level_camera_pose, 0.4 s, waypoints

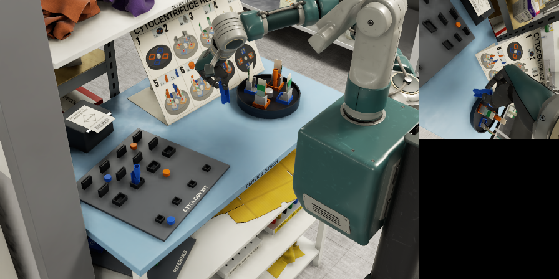R 24 930 1347, 37 91 19, -83 23 51, 4, tips 16 32 124, 16 58 126, 7 44 67, -10 42 60, -22 40 54. Base. Camera 1113, 0 64 77, 100 0 0
R506733587537591519417523551004t500500500i500500500m500500500r500500500l500500500 B500500500

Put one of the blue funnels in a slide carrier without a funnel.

R523731605543590497450526583000t501506499i501495499m500501499r500500499
